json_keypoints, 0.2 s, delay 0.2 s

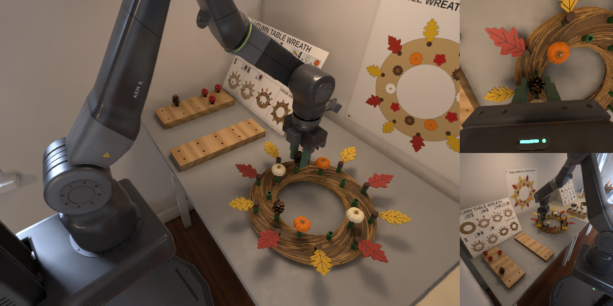R 560 -189 84, 0 0 -100, -15 -99 0, 31. Base. Camera 71 -503 618, 46 58 -67, 77 -64 -3
{"arm": {"points": [559.6, -189.8, 203.8, 563.6, -164.5, 83.8, 556.0, -214.5, 83.7]}, "base": [0.0, 0.0, 0.000]}

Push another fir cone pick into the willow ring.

{"arm": {"points": [559.2, -189.9, 196.1, 564.4, -157.3, 76.2, 554.5, -222.0, 76.0]}, "base": [-0.1, 0.1, 0.000]}
